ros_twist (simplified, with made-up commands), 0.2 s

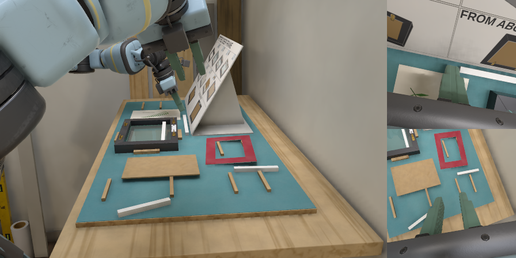R 472 -216 280, 37 44 -82, 92 -29 26, 26. L 569 337 46, 40 -6 -91, -18 -98 -1, 0. Base. Camera 333 -789 384, 23 91 -34, 97 -25 -2

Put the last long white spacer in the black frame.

right_twist: {linear: {x: 0.000, y: 0.000, z: 0.000}, angular: {x: 0.00, y: 0.00, z: 0.00}}
right_gripper: {position: 0.026}
left_twist: {linear: {x: 0.014, y: -0.014, z: -0.050}, angular: {x: 0.00, y: 0.00, z: 0.00}}
left_gripper: {position: 0.000}
cmd_vel: {linear: {x: 0.000, y: 0.000}, angular: {z: 0.00}}
